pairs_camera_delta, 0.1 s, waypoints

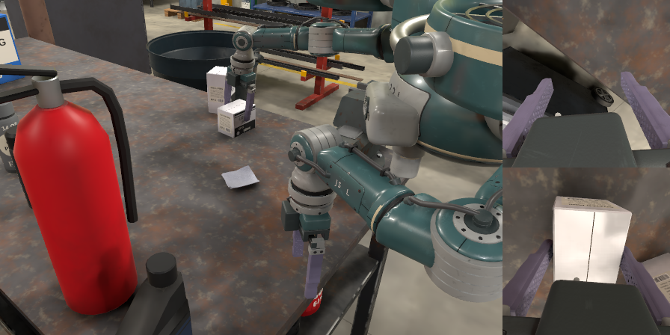R -44 -173 1226, -12 79 61, -74 -48 47, 75. L 87 169 658, -1 85 53, -13 -52 84, 80. Camera 1440, 1 -85 -53

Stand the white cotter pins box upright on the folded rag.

R: position x=+0 y=+0 z=-1 rotation rx=+0.0 ry=+0.2 rz=+0.0 grip=-7 | L: position x=+0 y=+0 z=+0
